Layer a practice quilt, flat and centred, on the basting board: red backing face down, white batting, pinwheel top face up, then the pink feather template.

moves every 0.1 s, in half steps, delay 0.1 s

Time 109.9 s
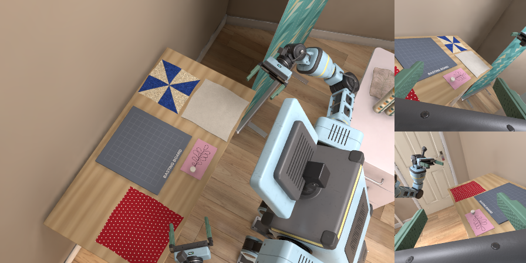C566 R586816434432514428428503569110e689846459 L519823307490524597596477516110e550878226

hold
R500496500 L500496500e503492492
R502484499e496494500 L502484499e507474481
R502470499e493486499 L502470499e510456475
R502458499501500502500e493474499 L502458499501500502500e510444475
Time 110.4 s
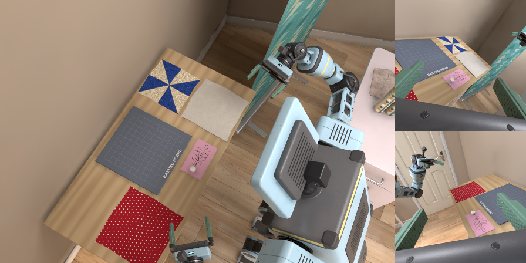C566 R586812434432514428428503569110e688844459 L519819307490524597596477516110e551872222

R500448500e494462501 L500448500e506436475
R500446500e495458503 L500446500e503434479
R500452500e496460500 L500452500e506442484
R502458499e499462498 L502458499e508450489
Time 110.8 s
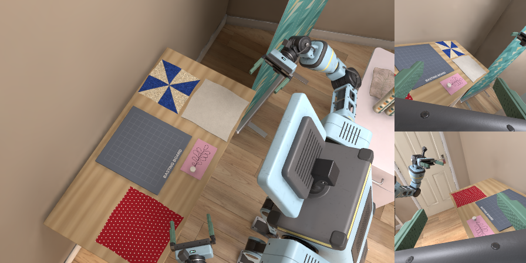C566 R586801434432514428427502569110e687835460 L520808307490523597596477516110e552858218

R502460499501500502500e499462498 L502460499e509452491
R500458500e497462499 L500456500e508448489
R500456500e497460499 L500456500501500502500e511448490
R500458500e498460496 L499460498e513450490
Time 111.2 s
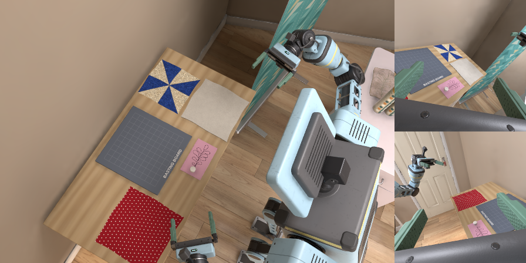C566 R586791434432513428427501569110e687826459 L520798307490523597596478516110e554847215

R500460500e498462496 L499460498e511448490
R500462500e498464496 L500462500e511448490
R498466501e497466495 L498468501499500498500e515448489
R496478502499500498500e497472493 L498478501e521454488
